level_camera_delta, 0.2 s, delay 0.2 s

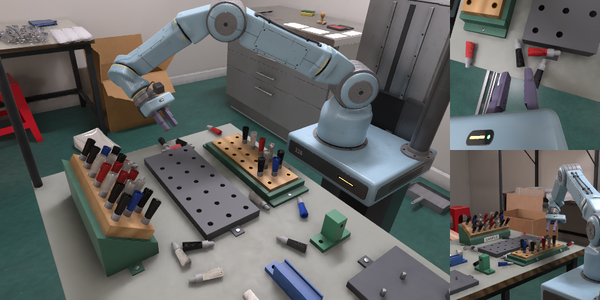R -155 451 838, 62 68 -39, -52 -1 -85, 25. Base. Camera 1307, 2 53 85, 100 -3 0

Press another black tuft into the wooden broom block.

R506508496500500500500 B500500500
